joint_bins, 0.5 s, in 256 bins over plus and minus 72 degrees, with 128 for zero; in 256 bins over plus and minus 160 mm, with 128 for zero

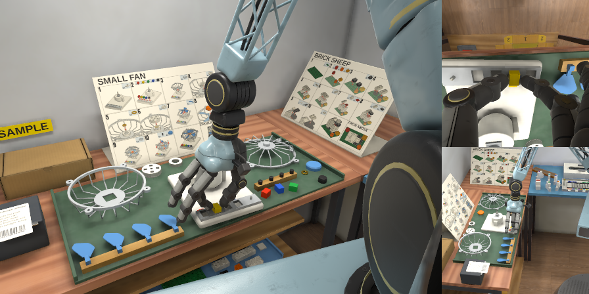R joints 19 43 22 122 -26 20 -76, 595 22 63, -1 10 -99, -14 99 10, 18, tips 0 -23 176, 30 100 173, 0 19 178, -30 100 173. Torso joints 571. Camera -49 235 566, 84 -29 -46, -32 -95 1

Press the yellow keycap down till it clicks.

128 128 128 128 128 128 128 40 128 128 128 128 146 117 128 129 128 128 146 117 128
